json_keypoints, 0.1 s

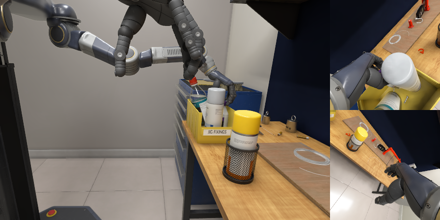R 470 -392 313, -1 -23 -97, 100 0 -1, 85, tips 15 -4 124, 21 97 125, 4 97 125, -13 97 122, -28 97 106. L 757 102 152, 3 -10 -100, -94 33 -6, 25, tips 16 -27 125, 22 -66 126, 3 -67 126, -12 -59 122, -28 -61 109. Camera 471 -680 331, 5 96 -27, 100 -4 3
{"right": {"points": [470.5, -364.5, 429.3, 416.8, -392.5, 313.0, 522.2, -392.4, 312.2], "thumb": [14.8, -3.5, 124.0], "index": [21.0, 97.0, 125.5], "middle": [3.9, 96.9, 125.5], "ring": [-12.6, 97.3, 121.8], "little": [-27.8, 97.4, 106.0]}, "left": {"points": [754.3, 113.2, 271.4, 736.4, 109.2, 150.7, 778.5, 94.4, 153.2], "thumb": [15.9, -26.7, 124.6], "index": [21.6, -65.8, 125.8], "middle": [3.4, -67.0, 126.0], "ring": [-12.4, -59.2, 121.7], "little": [-27.6, -61.3, 109.0]}}

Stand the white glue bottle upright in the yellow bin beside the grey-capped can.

{"right": {"points": [470.6, -364.4, 429.2, 416.9, -392.5, 313.0, 522.4, -392.5, 312.1], "thumb": [14.8, -4.0, 124.3], "index": [21.0, 97.4, 125.7], "middle": [3.8, 97.1, 125.1], "ring": [-12.5, 97.5, 121.8], "little": [-27.8, 98.1, 105.9]}, "left": {"points": [754.4, 113.3, 271.0, 733.4, 110.4, 150.1, 781.8, 93.4, 153.0], "thumb": [15.8, -22.1, 124.1], "index": [21.6, -70.8, 125.3], "middle": [3.4, -72.0, 125.4], "ring": [-12.4, -66.3, 121.7], "little": [-27.6, -68.4, 109.0]}}
